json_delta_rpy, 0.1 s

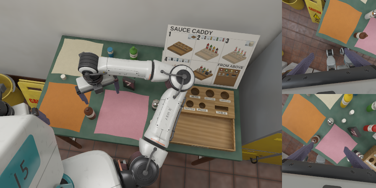R 397 -191 1006, 0 0 -100, 0 -100 0, 128. L 355 114 1032, 0 0 -100, 0 -100 0, 128. Base. Camera 13 -212 1838, 36 -15 -92, -36 -93 1

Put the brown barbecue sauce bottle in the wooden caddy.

{"right": {"position": {"x": -0.1, "y": 5.4, "z": -2.0}, "rotation": {"roll": 0.3, "pitch": -0.7, "yaw": 0.5}, "grip": 0.94}, "base": {"forward": 0.4, "left": 0.0, "turn_left": 0.0}}
